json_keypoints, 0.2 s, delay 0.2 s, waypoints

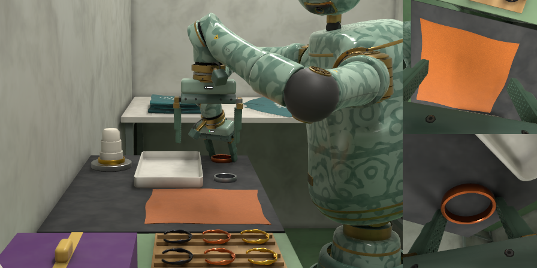R 369 -268 815, -24 -35 -91, 81 -58 0, 68. L 444 281 978, 0 0 -100, 100 -2 0, 110. Base. Camera 501 1477 1207, -4 -98 -18, -100 4 1
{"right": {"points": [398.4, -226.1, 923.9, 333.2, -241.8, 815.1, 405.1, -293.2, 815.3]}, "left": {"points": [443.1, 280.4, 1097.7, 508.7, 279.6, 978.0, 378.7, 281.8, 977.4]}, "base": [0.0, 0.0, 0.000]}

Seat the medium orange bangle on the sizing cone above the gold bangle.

{"right": {"points": [404.7, -221.0, 951.8, 347.4, -245.7, 842.7, 411.9, -283.9, 843.2]}, "left": {"points": [444.0, 280.6, 1097.4, 509.5, 279.7, 977.6, 379.6, 281.9, 977.1]}, "base": [-0.3, 0.1, 0.000]}
